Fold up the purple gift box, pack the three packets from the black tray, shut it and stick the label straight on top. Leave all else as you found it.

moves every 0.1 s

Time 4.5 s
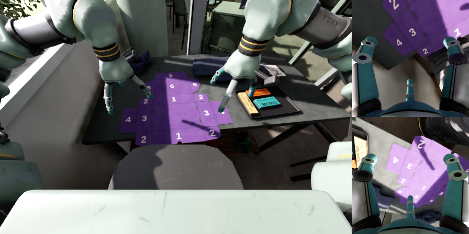C554 R545573331500600500400500502142t500418647i571541647m429541647e608534308 L453577334500600500600500498142t500582647i571459647m429459647e388532312

R500499499 L500499499
R500497499 L500497499
R500491499e499493501 L500491499e501493501
R500482499e499484501 L500483499e501484501
R500474499e499476501 L500474499e501476501
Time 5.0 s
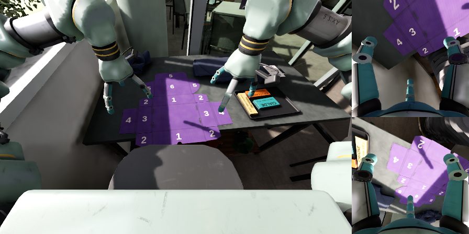C554 R545572331500600500400500502142t500418647i571541647m429541647e608534308 L453576334500600500600500498142t500582647i571459647m429459647e388532312

R500469498e499471500 L500468498e501471500
R500469498e499472500 L500468498e501472500
R500471499e499474501 L500471499e501474501
R500473499e499475501 L500474499e501476501
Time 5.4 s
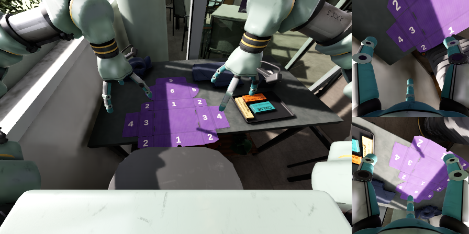C554 R545571331500600500400500502142t500418647i571541647m429541647e608533308 L453575334500600500600500498142t500582647i571459647m429459647e388530312

R500475499e499476501 L500476499e501477501
R500476499e499477501 L500476499e501477501
R500476498e499478501 L500476499e501477501
R500475499e499477501 L500475499e501477501
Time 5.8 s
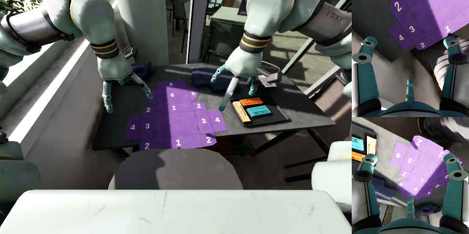C554 R545571331500600500400500502142t500418647i571541647m429541647e608533308 L453575334500600500600500498142t500582647i571459647m429459647e388531312

R500479498e499479501 L500479499e501479501
R500486499e500485501 L500485498e500485502
hold
L500498499
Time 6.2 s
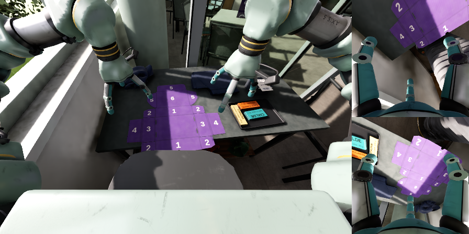C554 R545573331500600500400500502142t500418647i571541647m429541647e609534308 L453577334500600500600500498142t500582647i571459647m429459647e388532312

L500500499
hold
hold
hold
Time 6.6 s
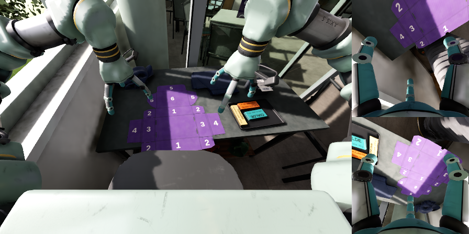C554 R545573331500600500400500502142t500418647i571541647m429541647e609534308 L453577334500600500600500498142t500582647i571459647m429459647e388532312

B498498501
B493490503
R500498498 B486479505
B478468508
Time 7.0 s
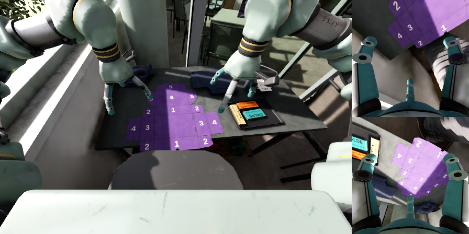C555 R546573330501600499400501502142t500418647i571541647m429541647e610534307 L454578333501600500600499498142t500582647i571459647m429459647e389532312

B471460511
B466453513
B464448514
B463445514
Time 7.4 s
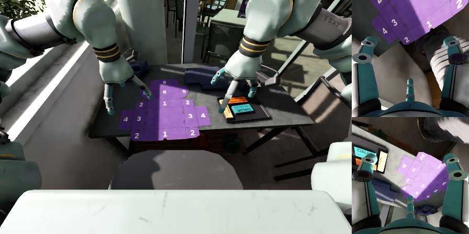C554 R546573331500600500400500502142t500418647i571541647m429541647e606534310 L454577333500600500600500498142t500582647i571459647m429459647e386532315

B463446514
B465450514
B469455512
B474462510
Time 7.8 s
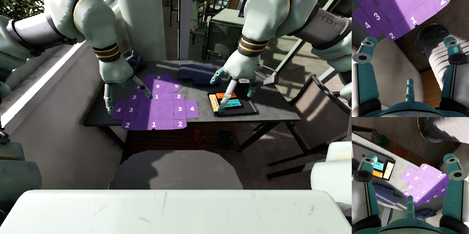C554 R545573331500600500400500502142t500418647i571541647m429541647e606534310 L453577334500600500600500498142t500582647i571459647m429459647e385532315

B480471508
B487482505
hold
hold
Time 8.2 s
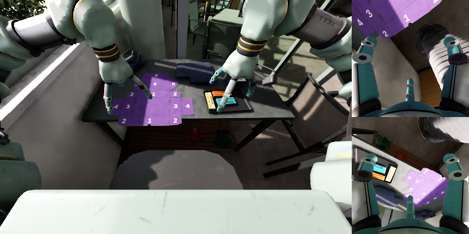C554 R544573332500600500400500502142t500418647i571541647m429541647e606534310 L453577335500600500600500498142t500582647i571459647m429459647e386533313

hold
hold
hold
hold
